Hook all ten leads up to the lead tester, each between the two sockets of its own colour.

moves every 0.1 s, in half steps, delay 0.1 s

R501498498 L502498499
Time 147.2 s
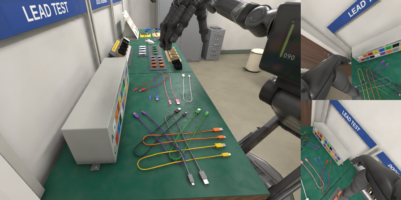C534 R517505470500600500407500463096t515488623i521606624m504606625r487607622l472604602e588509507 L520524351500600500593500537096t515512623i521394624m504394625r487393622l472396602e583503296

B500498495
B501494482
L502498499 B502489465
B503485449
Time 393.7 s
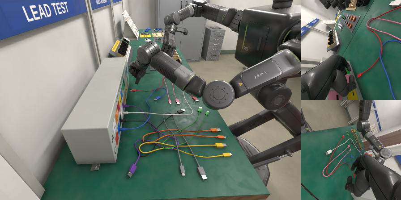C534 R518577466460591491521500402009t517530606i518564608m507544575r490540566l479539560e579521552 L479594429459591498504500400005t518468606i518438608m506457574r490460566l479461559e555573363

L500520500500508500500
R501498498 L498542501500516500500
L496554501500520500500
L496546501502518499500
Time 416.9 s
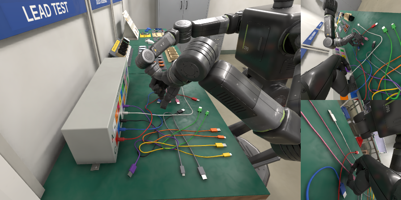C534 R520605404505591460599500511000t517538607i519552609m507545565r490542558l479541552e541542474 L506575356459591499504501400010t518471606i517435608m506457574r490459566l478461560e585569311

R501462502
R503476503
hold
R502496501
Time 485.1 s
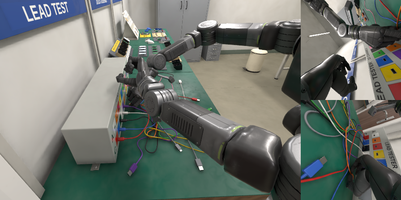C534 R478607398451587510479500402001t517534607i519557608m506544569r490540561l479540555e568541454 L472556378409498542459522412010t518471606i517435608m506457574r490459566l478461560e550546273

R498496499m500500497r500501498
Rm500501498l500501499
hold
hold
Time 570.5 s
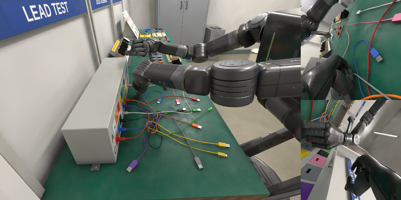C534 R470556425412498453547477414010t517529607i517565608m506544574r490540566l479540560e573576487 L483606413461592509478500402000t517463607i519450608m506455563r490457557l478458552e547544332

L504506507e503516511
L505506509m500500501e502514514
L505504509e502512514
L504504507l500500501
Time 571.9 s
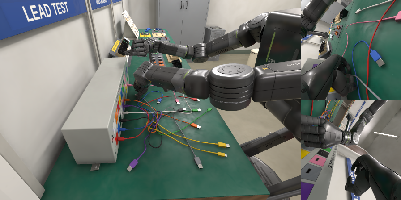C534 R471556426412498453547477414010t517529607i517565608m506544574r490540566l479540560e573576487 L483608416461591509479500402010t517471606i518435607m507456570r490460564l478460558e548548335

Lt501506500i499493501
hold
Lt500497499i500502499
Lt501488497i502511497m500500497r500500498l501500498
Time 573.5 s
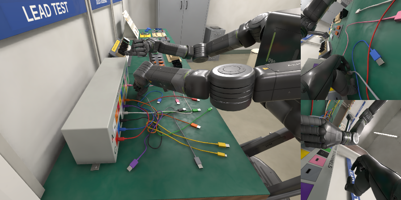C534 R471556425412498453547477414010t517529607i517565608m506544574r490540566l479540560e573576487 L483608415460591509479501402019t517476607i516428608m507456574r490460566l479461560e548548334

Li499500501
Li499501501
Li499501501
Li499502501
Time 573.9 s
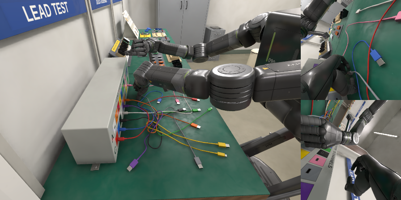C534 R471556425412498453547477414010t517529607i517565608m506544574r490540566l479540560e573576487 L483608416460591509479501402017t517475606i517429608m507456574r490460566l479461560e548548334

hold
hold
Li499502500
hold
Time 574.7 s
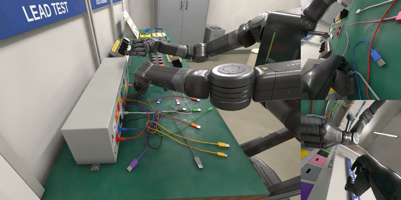C534 R471556425412498453547477414010t517529607i517565608m506544574r490540566l479540560e573576487 L483608416460591509479501402016t517475606i517431608m507456574r490460566l479461560e548548335

L501496504
L500488515
L502486520
L504492520i500499500
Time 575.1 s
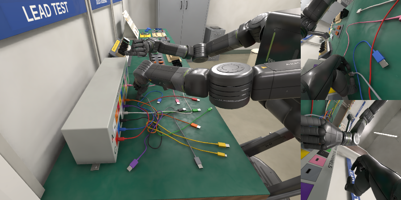C534 R470556425412498453547477414010t517529607i517565608m506544574r490540566l479540560e573576487 L483607417460591509479500402015t517475606i517433608m507456574r490460566l479461560e548548336

L508498514
L509502510
L511502507
L511502509t501500501
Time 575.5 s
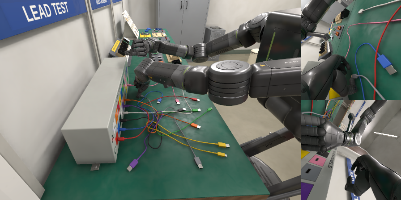C534 R471556425412498453547477414010t517529607i517565608m506544574r490540566l479540560e573576487 L484607420460591509479500402016t516475606i517432608m507456574r490460566l479461560e549547339

L509502510
L507502508
L501504504t502500501
L496504501
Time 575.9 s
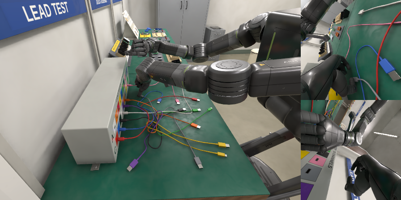C534 R471556425412498453547477414010t517529607i517565608m506544574r490540566l479540560e573576487 L485607422460591509479500402015t516474606i517432608m507456574r490460566l479461560e549547340

L491502498
L491502498t502501502
L493504498
L499502496
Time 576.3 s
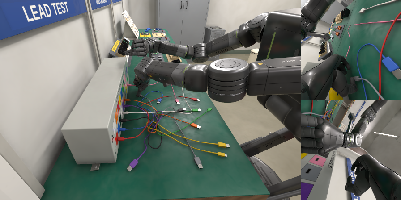C534 R471556425412498453547477414010t517529607i517565608m506544574r490540566l479540560e573576487 L483607423460591509478500402015t517474606i517432608m507456574r490460566l479461560e549548343

L500496494500502500500
L502486493500504500500t502502502
L503486489501508502500t501502502
L504488486499512502500t500501500
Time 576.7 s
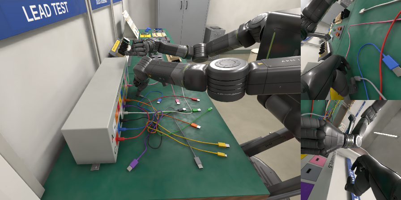C534 R470556425412498453547477414010t517529607i517565608m506544574r490540566l479540560e573576487 L483606422461591509477500403016t519475607i517432608m507456574r490460566l479461560e549548344

L505494482499516502500t499500499
L507496483499518502500
L507496483499518502500
L507496483497516503500
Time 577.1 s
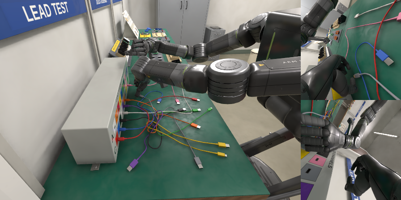C534 R471556425412498453547477414010t517529607i517565608m506544574r490540566l479540560e573576487 L483605419460591513466498406016t518475607i517432608m507456574r490460566l479461560e549548342

L507496483497516503500
L507496483497516505500
L507496481499518502500
L507496481499518502500
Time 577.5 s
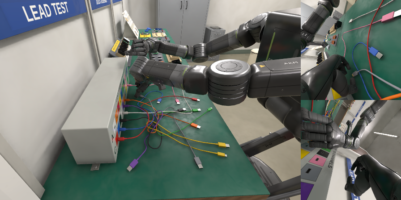C534 R470556425412498453547477414010t517529607i517565608m506544574r490540566l479540560e573576487 L484604417459590515456495410016t518475607i517432608m507456574r490460566l479461560e549548340

L507496483499516502500
L507496488497512503500
L506496492498508501500
hold
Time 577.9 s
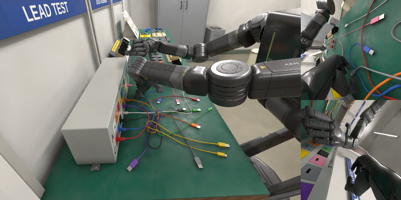C534 R470556425412498453547477414010t517529607i517565608m506544574r490540566l479540560e573576487 L485604414460590518447493415016t518475607i517432608m507456574r490460566l479461560e549548339

L503498497500500500500
hold
hold
hold
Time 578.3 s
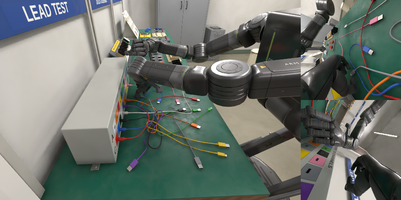C534 R470556425412498453547477414010t517529607i517565608m506544574r490540566l479540560e573576487 L485604414460590518446493416016t518475607i517432608m507456574r490460566l479461560e549548339

L503496497505500496500t500497499i500502500
L505496496510500493500t500495499i501505500
L506498494512500492500t500495500
L506498494512500492500i501504500
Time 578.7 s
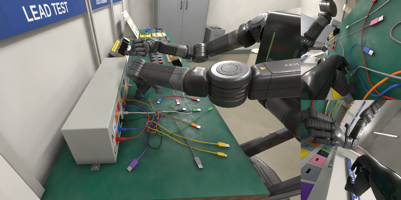C534 R470556425412498453547477414010t517529607i517565608m506544574r490540566l479540560e573576487 L485604414463590522446499416011t518472606i518435608m507456574r490460566l479461560e549549339

L506498494512498492500t500498500i500502500
L506496494514498492500t500498500
L506498494514500492500t500501499i500502499
L507496496514500492500t500495497i501507497m500500498r500500498l500500498
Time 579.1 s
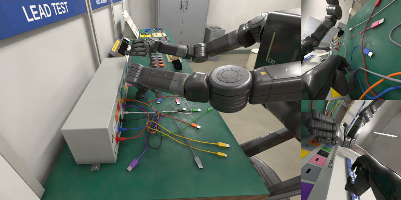C534 R470556425412498453547477414010t517529607i517565608m506544574r490540566l479540560e573576487 L486604413468590530447509416007t518469606i518438608m507456574r490460566l479461560e549551337

L507498496512500492500t500500499i500501500m499500500r500500501l501500500
L509496495512500492500t500495499i500504499m500500498r500500499l500500499
L508498493512500492500t500501502i499496502m500500501r500500501l500500501
L506496494512498492500
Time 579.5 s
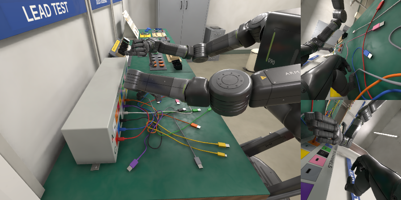C534 R470556425412498453547477414010t517529607i517565608m506544574r490540566l479540560e573576487 L488604413473588538448520417002t518466605i519442606m506456573r490460565l479461559e550554336

L506498494512498490500
L506498494514500490500
L507500496512500492500t500501500
L508500498511500495500
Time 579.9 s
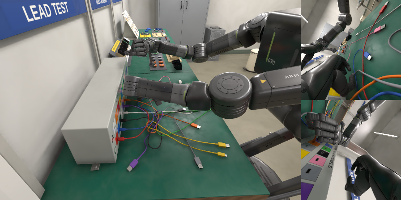C534 R470556425412498453547477414010t517529607i517565608m506544574r490540566l479540560e573576487 L488604412478586545450530419005t518467606i518438608m506456574r490460566l478461560e550556336

L506502500
L506506500503500497500
L505510503
L504510501
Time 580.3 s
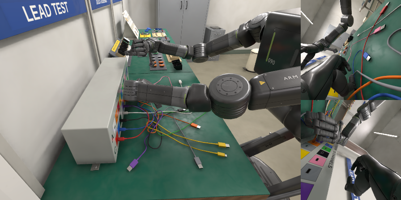C534 R470556425412498453547477414010t517529607i517565608m506544574r490540566l479540560e573576487 L489605413481585549451535420006t518468606i518438608m506456574r490460566l478461560e551557338

L504506501
hold
hold
hold
L504502499492502507500
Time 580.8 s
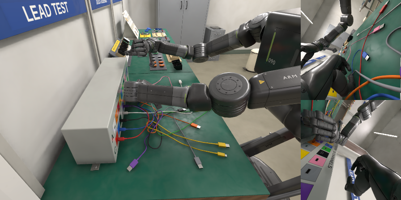C534 R471556425412498453547478414010t517529607i517565608m506544574r490540566l479540560e573576487 L489606413480585548451534420006t517468606i518438608m506456574r490460566l478461560e551557339

L504502499485504511500e494486487
L504500499488504508500
L504498499495502504500
hold
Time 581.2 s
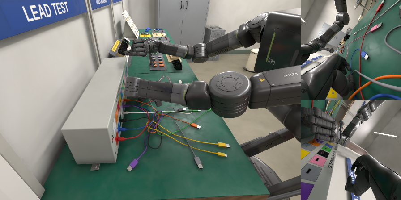C534 R470556425412498453547477414010t517529607i517565608m506544574r490540566l479540560e573576487 L489607413477588542448526418006t518468606i518438608m506456574r490460566l478461560e550556337

hold
Lt500500501
hold
Lt500498500i500503500
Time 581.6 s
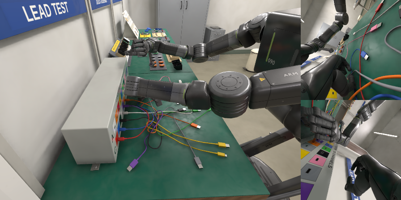C534 R470556425412498453547477414010t517529607i517565608m506544574r490540566l479540560e573576487 L489607413477588542448525418006t518468606i518438608m506456574r490460566l478461560e550555337

Lt500495500i501505500
L504500499i501505500
Li501505500
L504498499i500505500
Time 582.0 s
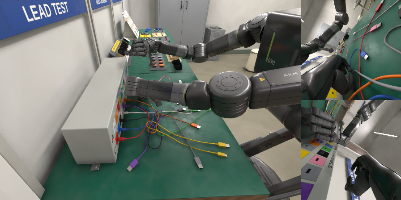C534 R470556425412498453547477414010t517529607i517565608m506544574r490540566l479540560e573576487 L489607413477588542448525418000t517464607i519443608m506456574r490460566l478461560e550556337

Li500505500
Lt500498499i500505499
Lt500497500i501505499
Lt500496500i501505499
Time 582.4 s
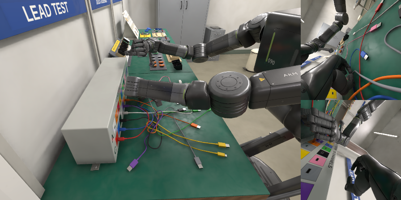C534 R470556425412498453547477414010t517529607i517565608m506544574r490540566l479540560e573576487 L489607413477588542448525418000t518462606i519448608m506456574r490460566l478461560e550556337

Lt500495500
L501498498t500499499i500501499
L500498500t500496497i501505496m500500499r500500499
Lt501492495i502508494m500500497r500500497l501500497
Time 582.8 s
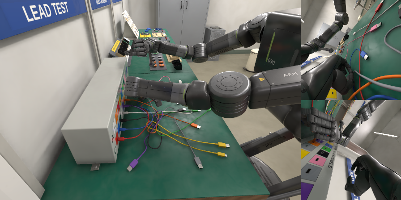C534 R471556425412498453547477414010t517529607i517565608m506544574r490540566l479540560e573576487 L489607413477588542448525419000t518462608i519449609m506456574r490460566l478461560e550556337

L500496500t501490494i502510493
L498498501m500500497r500500497
Lm500500497r500500497l501500498
L500496500m500500497l501500498
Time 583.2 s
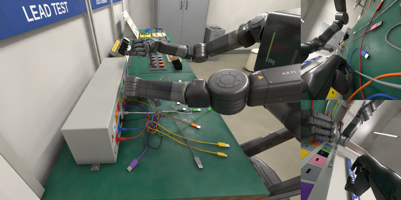C534 R470556425412498453547477414010t517529607i517565608m506544574r490540566l479540560e573576487 L488607414477588542448525418000t518462607i519449609m507456570r490460562l479461557e550555340

Lm500500497r500500497l500500498
L502496499m500500497l500500498
Lm500500497r500499497l500500498
Lm500500497l500499498
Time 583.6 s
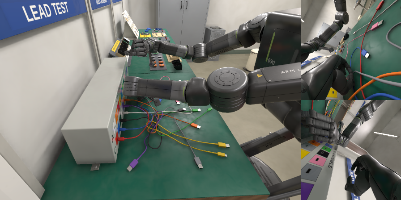C534 R470556425412498453547477414010t517529607i517565608m506544574r490540566l479540560e573576487 L488607414477588542448525418000t518462607i519449609m507456567r490460559l479460554e550555342

L504490499m500500497r500499498l500499498
L504482499500498500500m500499498
L503480497498494501500r499499499l500499499
L502486493497492503500m500499499
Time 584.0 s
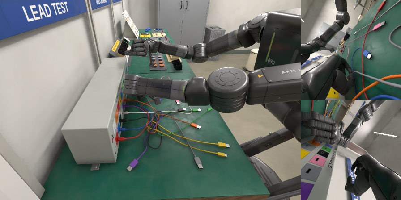C534 R470556425412498453547477414010t517529607i517565608m506544574r490540566l479540560e573576487 L488605414476588542449525418000t518462607i519449609m507455563r490459557l479459552e550554341

L503492495497490503500r500499499l500499499
L501494496497490503500r500498499
L501494498495488504500
L501494498495488504500
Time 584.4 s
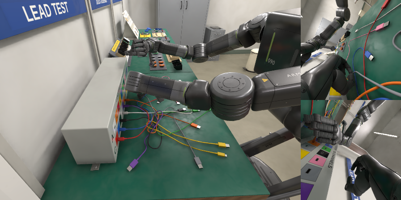C534 R470556425412498453547477414010t517529607i517565608m506544574r490540566l479540560e573576487 L487604413472588537454522414000t518462607i519449609m507455563r490457556l478458551e549554333

L503494495495488504500
L503494495497488503500
L501494496497488503500
L501496496497490503500
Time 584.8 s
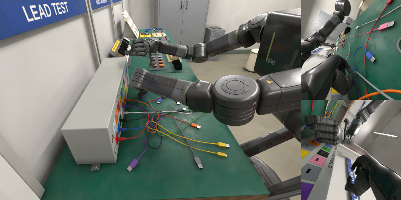C534 R470556425412498453547477414010t517529607i517565608m506544574r490540566l479540560e573576487 L487603413467589532461518410000t518462607i519449609m507455563r490457556l478458551e549554328

L501494496495490504500
L501494498495488504500
L501492498497488503500
L501494498497488503500
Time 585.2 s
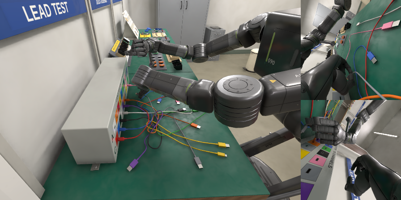C534 R470556425412498453547477414010t517529607i517565608m506544574r490540566l479540560e573576487 L486603412463589526468514406000t518462607i519449609m507455563r490457556l478458551e549552325

L501494496497488503500
L501494496495488504500
L501494496497490503500
L501496498497492503500
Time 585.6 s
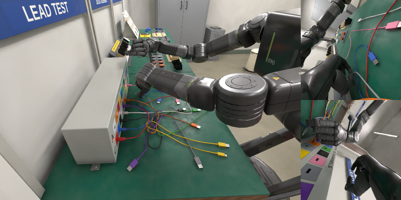C534 R470556425412498453547477414010t517529607i517565608m506544574r490540566l479540560e573576487 L486602412459589520475511404000t518462607i519449609m507455563r490457556l478458551e548549322

L501496498499494502500
hold
hold
hold
